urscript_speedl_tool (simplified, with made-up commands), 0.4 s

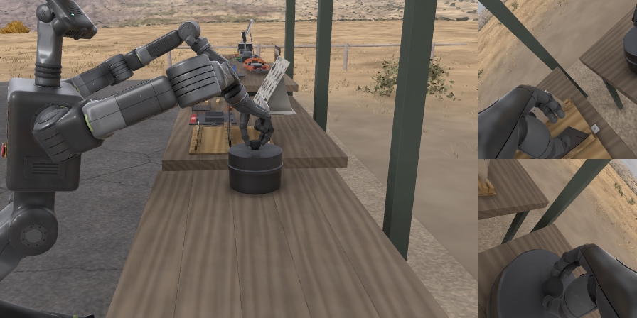R 47 369 1340, 2 100 -1, 90 -1 43, 30, tips 16 24 124, 24 68 125, 5 68 125, -10 43 56, -22 42 51. L -69 260 1662, 0 100 0, -100 0 8, 27, tips 15 -25 124, 24 -68 125, 6 -68 126, -10 -40 66, -21 -39 60. Camera 511, 0 30 95, 100 1 0

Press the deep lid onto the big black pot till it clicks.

right: speedl(in_tool([-0.029, -0.014, -0.093, 0.00, 0.00, 0.00]), a=5)
right: rq_move(90)
right: set_thumb([-0.003, -0.043, 0.000])
right: set_index([0.000, 0.045, 0.000])
right: set_middle([0.003, 0.046, 0.000])
right: set_ring([0.001, -0.004, 0.017])
right: set_little([0.001, -0.006, 0.016])
left: speedl(in_tool([-0.001, 0.000, 0.001, 0.00, 0.00, 0.00]), a=5)
left: rq_move(183)
left: set_thumb([0.000, 0.000, 0.000])
left: set_index([0.000, 0.000, 0.000])
left: set_middle([0.000, 0.000, 0.000])
left: set_ring([0.000, 0.000, 0.000])
left: set_little([0.000, 0.000, 0.000])
